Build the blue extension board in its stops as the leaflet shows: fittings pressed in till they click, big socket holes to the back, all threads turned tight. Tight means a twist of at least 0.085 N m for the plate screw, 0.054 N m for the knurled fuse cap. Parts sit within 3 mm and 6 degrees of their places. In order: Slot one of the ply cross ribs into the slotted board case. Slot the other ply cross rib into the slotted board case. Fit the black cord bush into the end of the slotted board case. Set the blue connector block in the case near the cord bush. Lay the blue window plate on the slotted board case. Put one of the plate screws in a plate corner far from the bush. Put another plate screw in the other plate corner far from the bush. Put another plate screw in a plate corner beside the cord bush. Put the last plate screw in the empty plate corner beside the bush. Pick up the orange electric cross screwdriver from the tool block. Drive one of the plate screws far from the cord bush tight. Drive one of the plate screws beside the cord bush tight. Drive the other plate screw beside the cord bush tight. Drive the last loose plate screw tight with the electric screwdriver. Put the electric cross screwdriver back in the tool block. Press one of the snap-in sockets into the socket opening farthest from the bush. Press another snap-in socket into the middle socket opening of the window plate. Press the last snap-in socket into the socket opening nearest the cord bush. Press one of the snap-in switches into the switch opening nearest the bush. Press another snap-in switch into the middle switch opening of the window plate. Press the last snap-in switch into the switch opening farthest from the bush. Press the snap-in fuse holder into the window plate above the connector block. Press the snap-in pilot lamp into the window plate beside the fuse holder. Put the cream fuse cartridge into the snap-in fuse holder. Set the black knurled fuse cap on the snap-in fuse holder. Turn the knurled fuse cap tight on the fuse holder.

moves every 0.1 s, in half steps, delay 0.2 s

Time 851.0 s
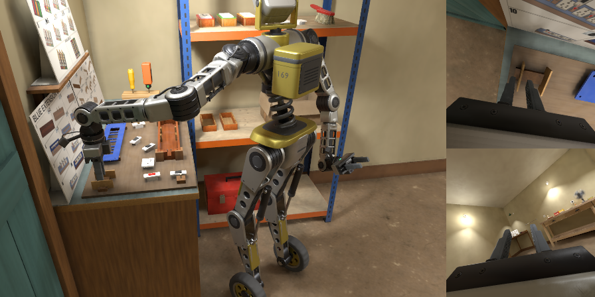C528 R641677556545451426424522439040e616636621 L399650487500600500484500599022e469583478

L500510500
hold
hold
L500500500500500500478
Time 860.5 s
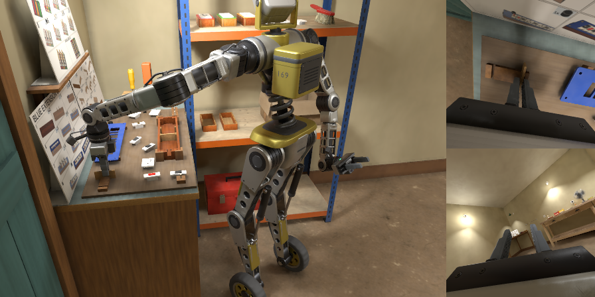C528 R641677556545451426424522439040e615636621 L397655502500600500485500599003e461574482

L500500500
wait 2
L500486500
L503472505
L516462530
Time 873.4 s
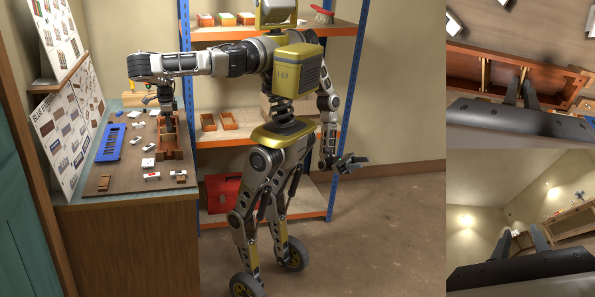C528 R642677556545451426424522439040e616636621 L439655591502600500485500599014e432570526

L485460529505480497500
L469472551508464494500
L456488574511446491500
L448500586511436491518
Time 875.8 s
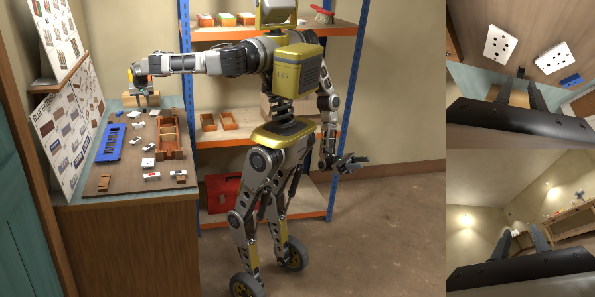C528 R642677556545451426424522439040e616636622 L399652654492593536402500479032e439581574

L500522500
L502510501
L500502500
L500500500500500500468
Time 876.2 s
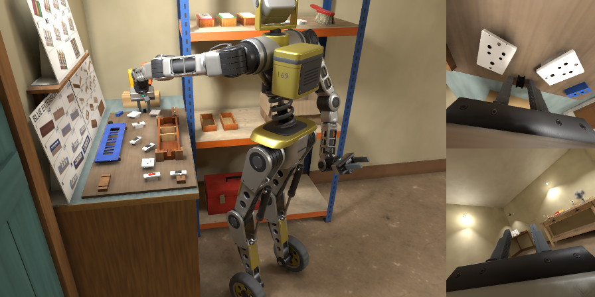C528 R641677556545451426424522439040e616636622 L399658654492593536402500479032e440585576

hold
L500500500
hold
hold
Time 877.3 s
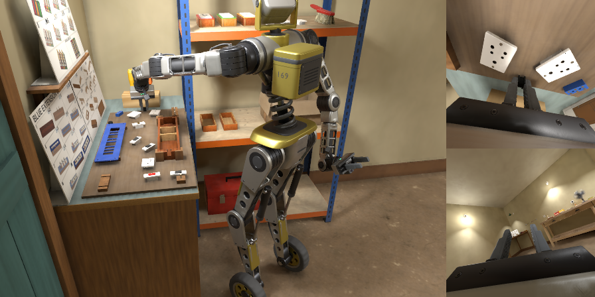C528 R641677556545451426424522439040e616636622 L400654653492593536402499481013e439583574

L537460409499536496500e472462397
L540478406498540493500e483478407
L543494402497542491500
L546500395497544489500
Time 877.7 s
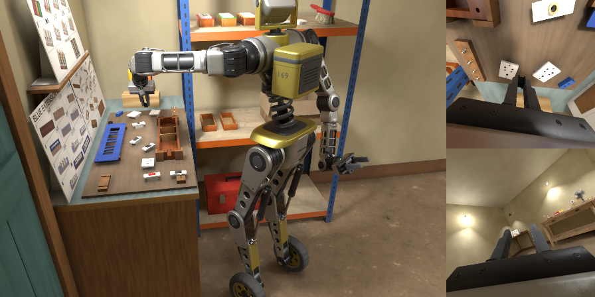C528 R642677556545451426424522439040e616636621 L407644636502593537400500503013e431573554

L545502390497544489500
L545500390499544491500
L544500392497544491500
L545502390497544489500
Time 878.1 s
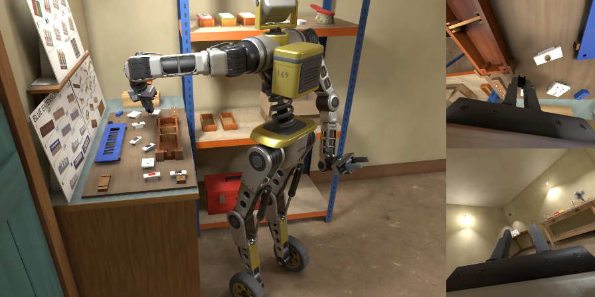C528 R641677556545451426424522439040e615636621 L416643614519593533406507534013e431573534

L543502390497546489500
L543500390497546491500
L543500390497544491500
L543500388497544491500
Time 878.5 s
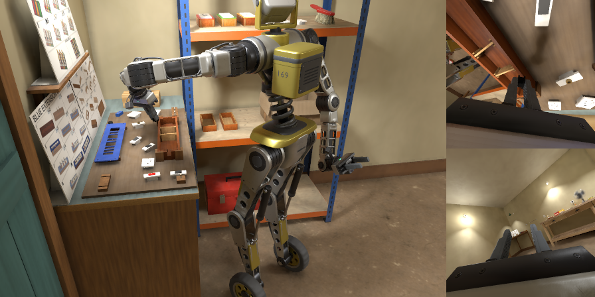C528 R641677556545451426424522439040e615636621 L426643590534591522423513562013e435573517

L543500388497544491500
L542500387497544491500
L542500387495544488500
L539500389495544490500
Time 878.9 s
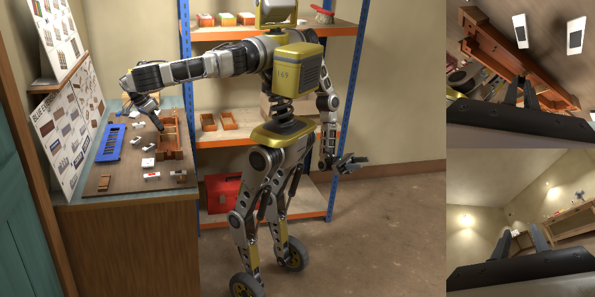C528 R641677556545451426424522439040e615636621 L435643566545589508448519583013e442572503

L536500398497544491500
L530502411497542491500
L522516438498526493500
L512530462e512504489
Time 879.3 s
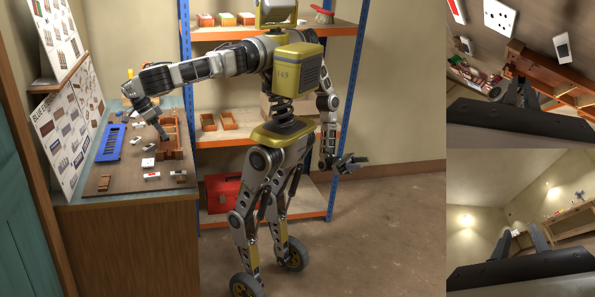C528 R642677556545451426424522439040e615636621 L444643544550586491478523595013e450571492

L505524483e506506495
Le503502499
hold
L500500500
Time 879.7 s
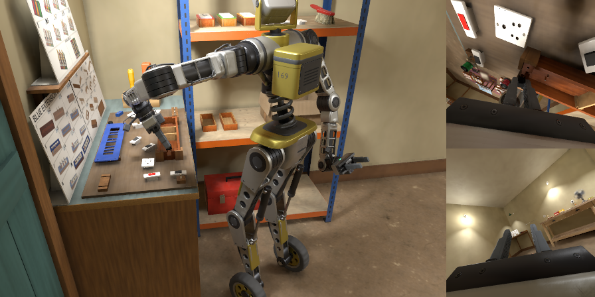C528 R641677556545451426424522439040e616636622 L446647536551585486486524596013e453571489

hold
L500506500500502500500
L499510502
L499510502
L498504499
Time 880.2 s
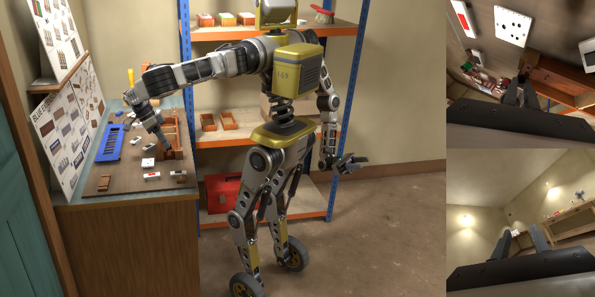C528 R642677556545451426424522439040e616636621 L446648537551585486487524596013e453571489

L499500497
L497502495
L497502495505500504500
L497504495513500511500
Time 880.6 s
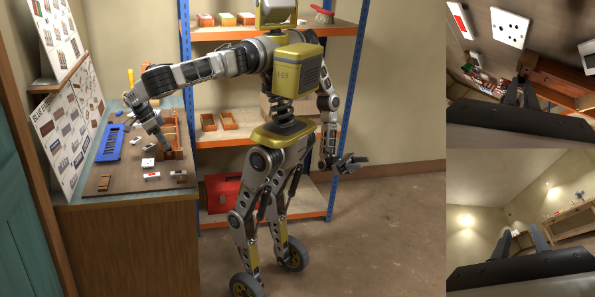C528 R642677556545451426424522439040e616636621 L446649537551585486487524596013e452571489

Re500498500 L499504496521500515500e540498464
L499504496524500518500
L501506498522500515500
L501508498517500512500
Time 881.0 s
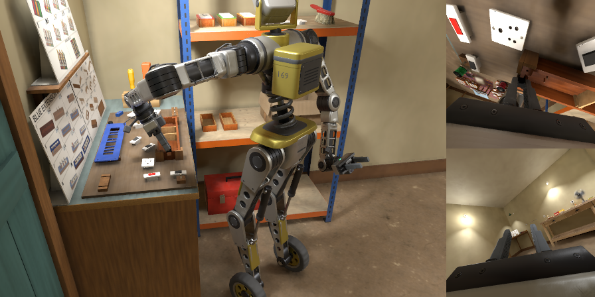C528 R642677556545451426424522439040e616636621 L446649536546589494486514598013e457570485

L500508500510502507500
L500510500
L500512500
L500512500
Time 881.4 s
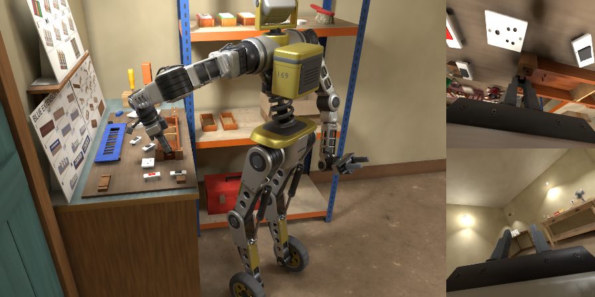C528 R642677556545451426424522439040e616636621 L446651536538592506485500599013e464570480

L500510500
L500508500
L500506500
hold
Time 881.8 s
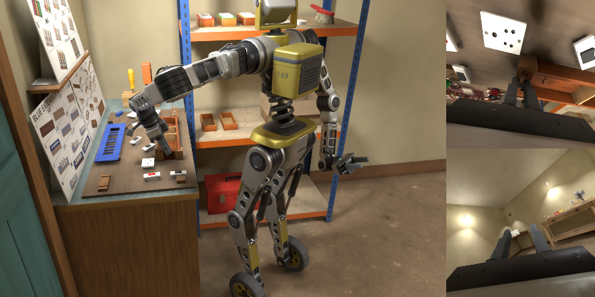C528 R641677556545451426424522439040e616636621 L446653536537593506486500599013e463570480

hold
L500500500
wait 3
L500500500500500500511
hold
hold
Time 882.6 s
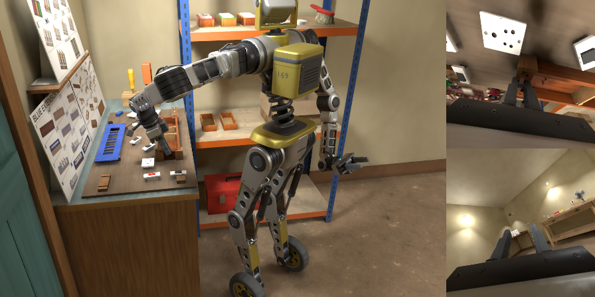C528 R641677556545451426424522439040e616636621 L446653536537593506486500599013e463570480

hold
L500496500
L500482500
L499468496499496502500
L491462481499484504500
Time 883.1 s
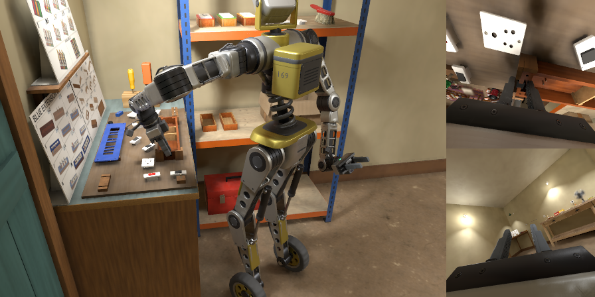C528 R642677556545451426424522439040e616636621 L446653536537593506486500599024e463570480

L479466460496468505500
L465480432494448506500
L455492410493434508510e569498467
L451496403493428510500
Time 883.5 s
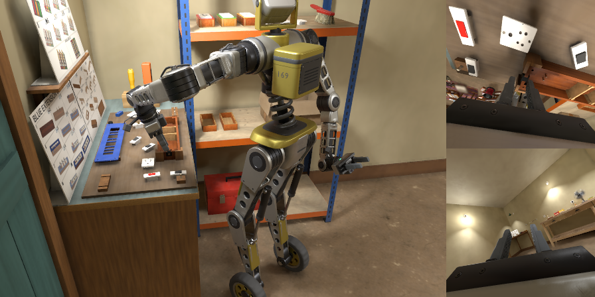C528 R642677556545451426424522439040e616636621 L444646531534594509474501596024e470569476

L449496402491428510500
L449496400491428510500e544496487
L453498408491434510500e539502489
L464498426493448508500
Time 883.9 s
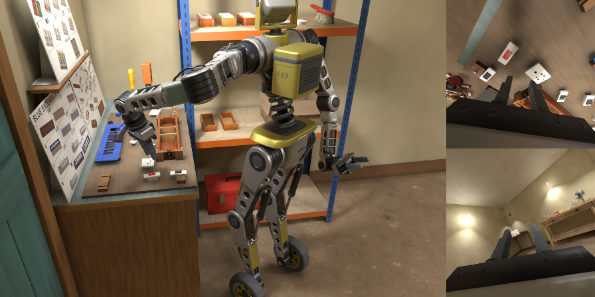C528 R642677556545451426424522439040e616636621 L434644511521596518429502571034e483567471

L474498450494464506500
L486500477497482503500
hold
hold
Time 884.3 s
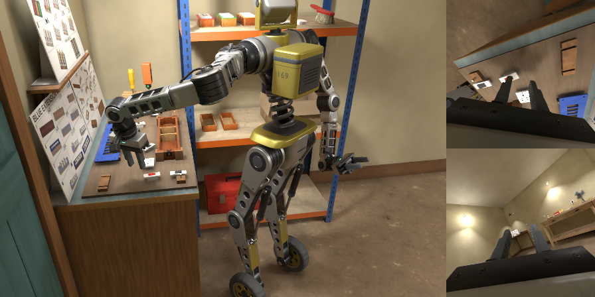C528 R641677556545451426424522439040e616636621 L426644495507598519407500537034e489568469

L502500501
hold
B500500498
B500500491
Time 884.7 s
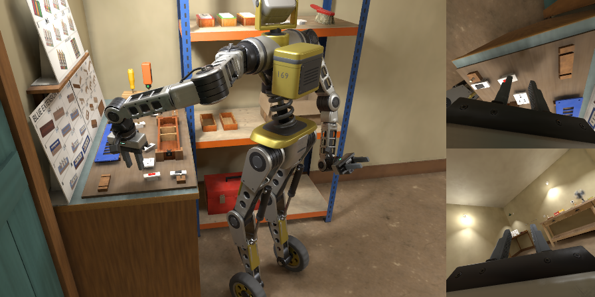C528 R642677556545451426424522439040e616636621 L426644494507598519406500535034e489568469

B500500477
L499500502 B500500463
L497500503 B500500450
R501500498 B500500440
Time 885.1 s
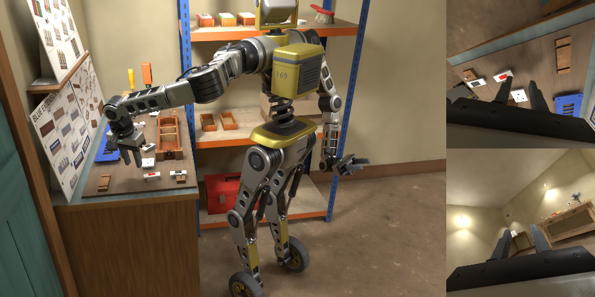C528 R641677552542451424421522443040e618636619 L422644500507598518408500539034e486567471

L499500502 B500500432
B500500428
R498500499 B500500426
L500500500 B500500427
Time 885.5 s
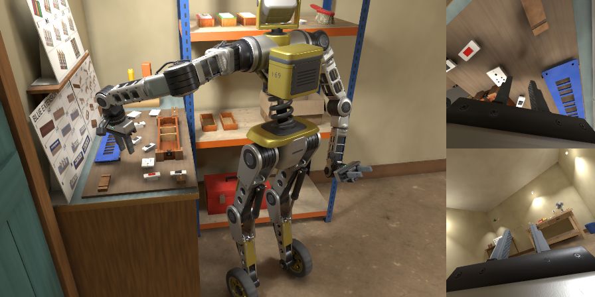C528 R635677536527451417412522458040e624636607 L411644526511598517417500556034e469568485

B500500432
B500500440
B500500449
B500500461
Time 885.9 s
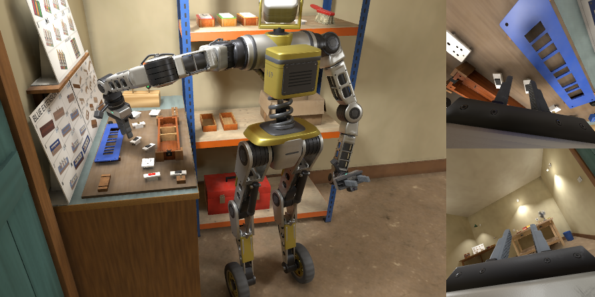C528 R625677519509451413405522478040e630636591 L404644557514598514431500572034e451567505

R502500501 L501500498 B500500475
B500500489
R501500503 L499500496 B502500491
B506500480
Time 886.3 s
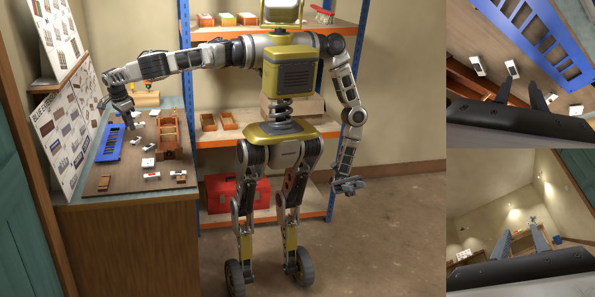C528 R619677512500451413403522488040e632636581 L403644573515598512439500579034e444567518

R500500500 L499500502 B510500463
L500500506 B513499449
B516499439
L501500503 B518499432
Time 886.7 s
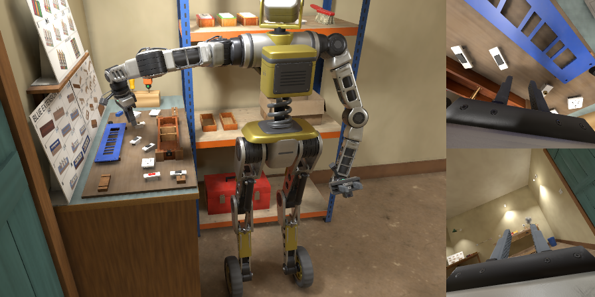C528 R614677510493451413403522495040e632636579 L403644587516598511445500583034e440567527

B519499429
R498500499 B518499431
B517499437
R500500500 B514499447
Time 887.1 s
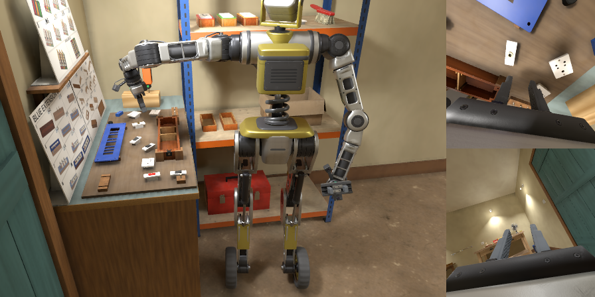C528 R598677506475451416404522515040e630636570 L408644625518598507463500593034e432567557

B510499460
L499500497 B506500475
hold
R502500501 L497500495
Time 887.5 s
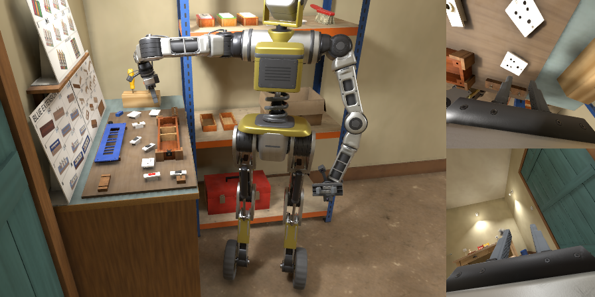C528 R587677506463451421407522529040e627636564 L416644652519598504477500597034e430567583

hold
hold
hold
hold
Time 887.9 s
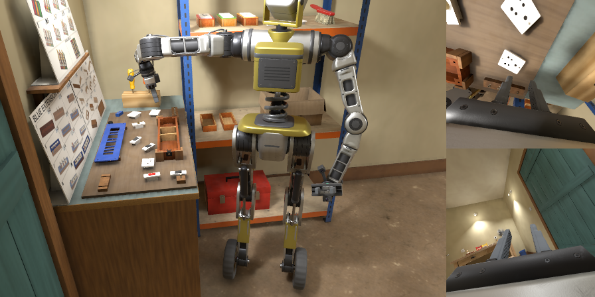C528 R587677506463451421407522530040e627636563 L416644652519598505478500597034e430567585

hold
L482502498499488502500
L461504496497474503500
L437508493494460505500
L419510491491448508500
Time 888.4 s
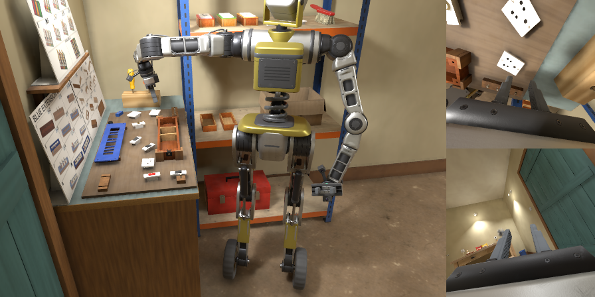C528 R587677506463451421407522530040e627636563 L413644652518598505472500596034e430567586

L407512490491440510500e492504525
L403512488493438510500e491508529
L403510488493438510500e488510538
L405510489491438510500
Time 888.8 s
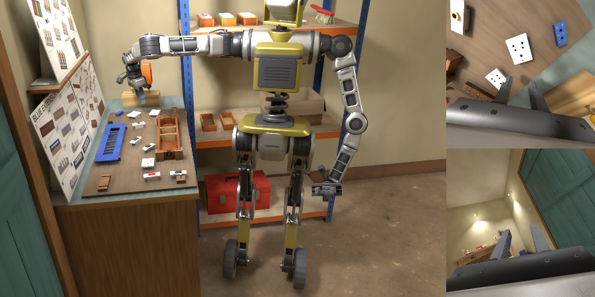C528 R587677506463451421407522530040e627636563 L396646650511599505436503577034e429567590

L409512490491438510500
L417512491493442508500
L444514493496462507500
L470516497497484503500
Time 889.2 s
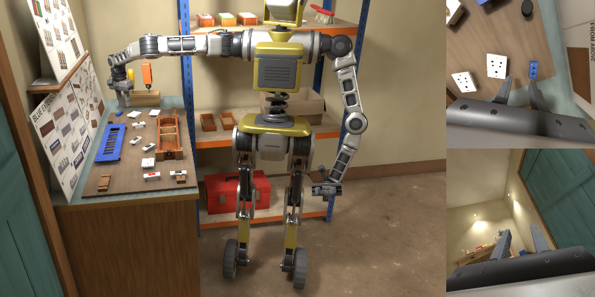C528 R587677506463451421407522530040e627636563 L375649647503600502408502540034e426569600

L488512498499496502500
hold
hold
hold
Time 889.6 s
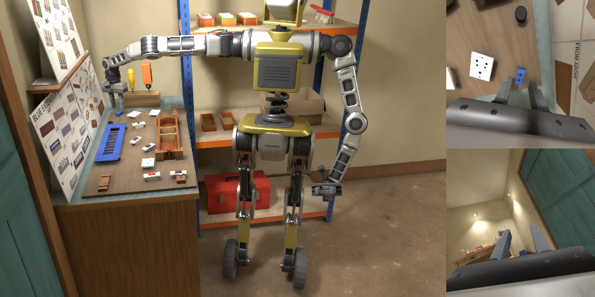C528 R587677506463451421407522530040e627636563 L369651646500600500404500528034e425571608

L502516501
L504530501
L502534501
L500530500
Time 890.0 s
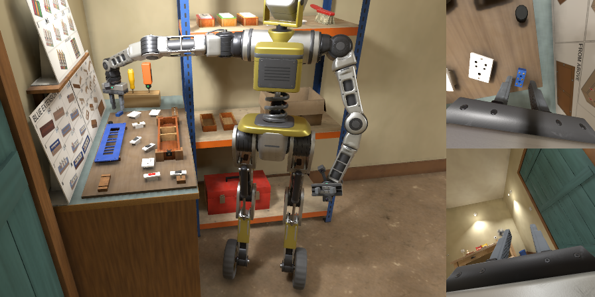C528 R587677506463451421407522530040e627636563 L370654646500600500404500528034e425572608

L500518500
L500508500
hold
hold
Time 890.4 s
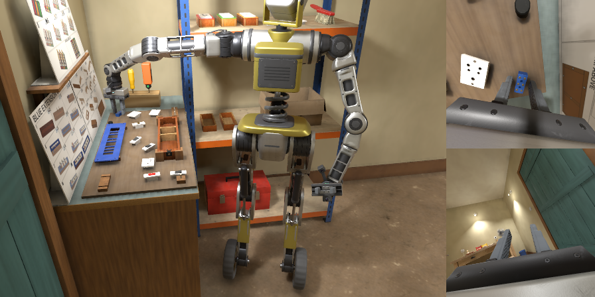C528 R587677506463451421407522530040e627636563 L370659646500600500404500528034e425573611

L500500500500500500466
hold
hold
hold
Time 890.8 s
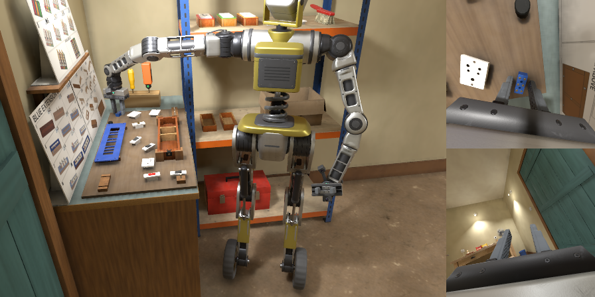C528 R587677506463451421407522530040e627636563 L370659646500600500404500528018e425573611

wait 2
L500498500
L502494501
L513478504
L525464508498504499500e501486463
L544462512500524500500
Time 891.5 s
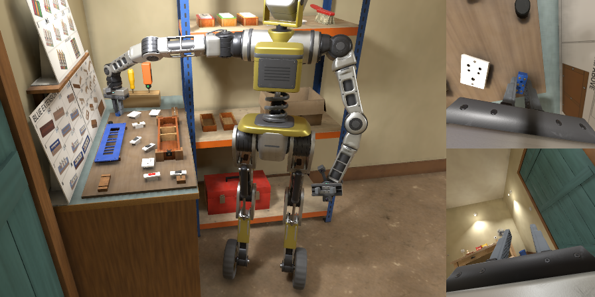C528 R587677506463451421407522530040e627636563 L370658646500600500404500528017e425573611

L563468520500546500500
L576468524500556500500
L586466527501556498500
L588466526501554498500e507488464
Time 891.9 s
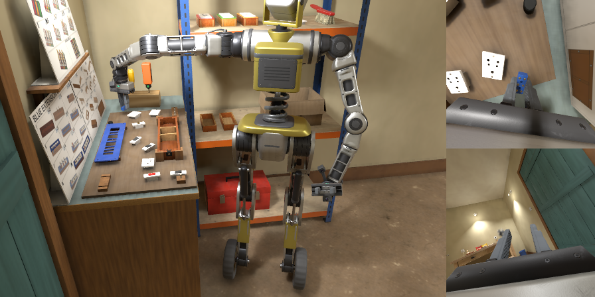C528 R587677506463451421407522530040e627636563 L379651649500600500411500545017e426569601

L583470524500552500500
L567476521500540500500
L548484515499528497500
L525492508499514497500
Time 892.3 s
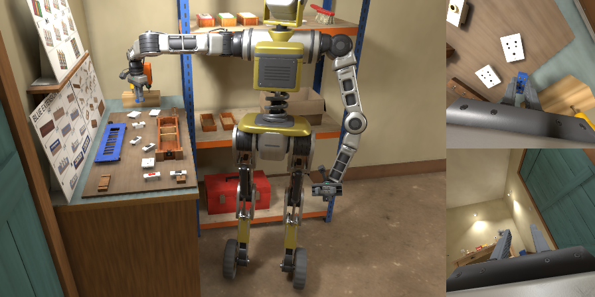C528 R587677506463451421407522530040e627636563 L397644655499600501436499577017e428565593

hold
hold
hold
B500500502
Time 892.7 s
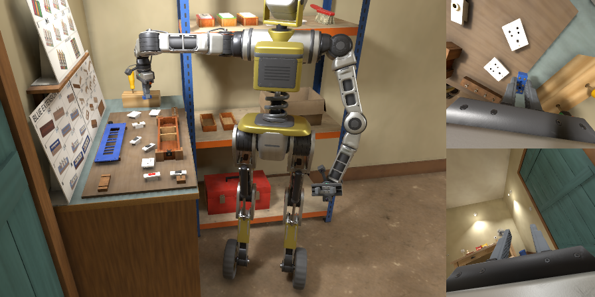C528 R587677506463451421407522530040e627636563 L403642657500600500446500584017e428564593

B500500507
B500500515
B500500524
L499500497 B500500532
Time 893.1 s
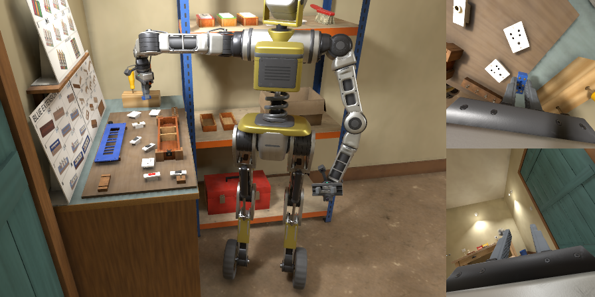C528 R588677506464451421407522529040e627636564 L403642655500600500445500584017e428564592

B500500539
R502500501 B500500546
B500500553
B500500559
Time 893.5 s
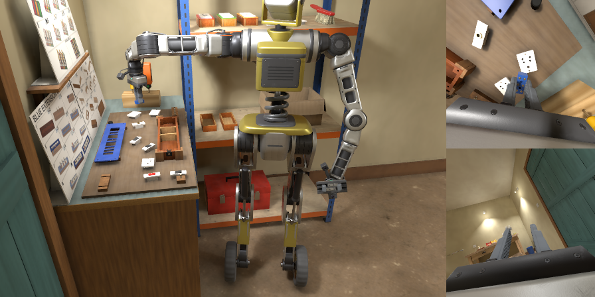C528 R596677511472451417404522519040e629636571 L397642639500600500437500577017e428564580

L499500497 B500500565
B500500570
B500500574
B500500577
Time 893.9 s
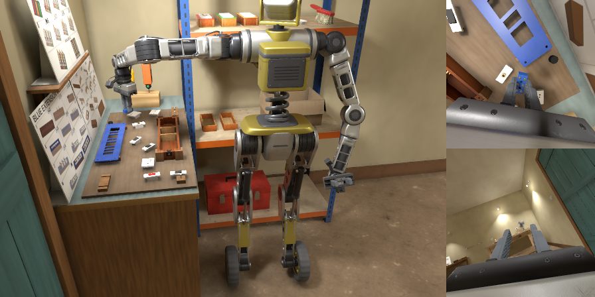C528 R610677520488451414403522501040e631636585 L390642609500600500424500564017e432564559

B500500580
B500500582
B500500583
B500500583
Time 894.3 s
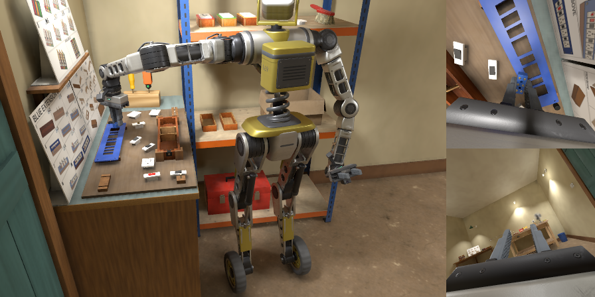C528 R625677536509451413405522478040e630636603 L390642570500600500411500545017e442564532

B500500582
B500500581
B500500579
B500500576
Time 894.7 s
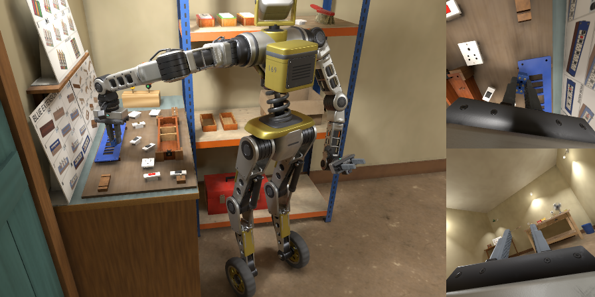C528 R636677556530451418413522455040e624636622 L400642531500600500402500521017e460564506

B500500573
B500500568
B500500563
B500500557
